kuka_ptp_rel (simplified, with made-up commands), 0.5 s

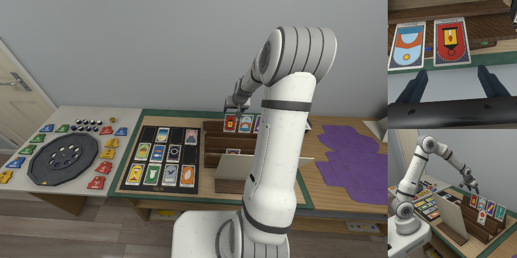R joints 7 29 108 4 20 -7, 653 -64 226, 40 -2 -92, 7 100 1, 79. Torso joints 594. Base. Head 0 48. Camera 2 150 804, 67 0 -74, 0 -100 0

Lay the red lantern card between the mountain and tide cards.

PTP_REL {A1 -0.10, A2 2.23, A3 -0.88, A4 0.17, A5 -1.35, A6 -0.10}
